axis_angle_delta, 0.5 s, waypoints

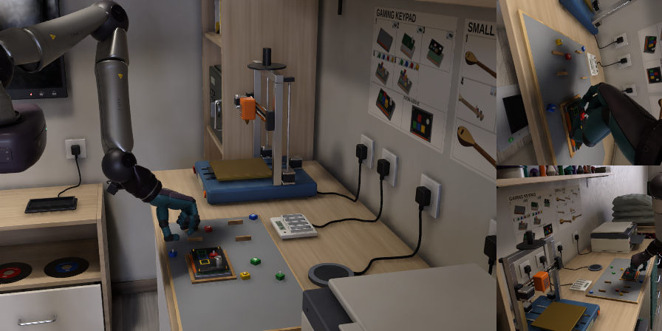R 444 55 845, 25 -37 -90, 83 56 0, 13, tips 18 27 106, 17 67 108, 6 43 74, -10 40 66, -22 39 59. Base. Camera 312 -1215 1441, 21 93 -31, 98 -22 0

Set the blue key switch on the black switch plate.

position: -2.1 2.1 -2.5; rotation: 0.11 0.09 0.99 15.8; gripper: 1.3; thumb: 0.0 0.0 0.0; index: 0.0 0.0 0.0; middle: 0.0 0.0 0.0; ring: 0.0 0.0 0.0; little: 0.1 0.0 0.0
base: 0.0 0.0 0.0
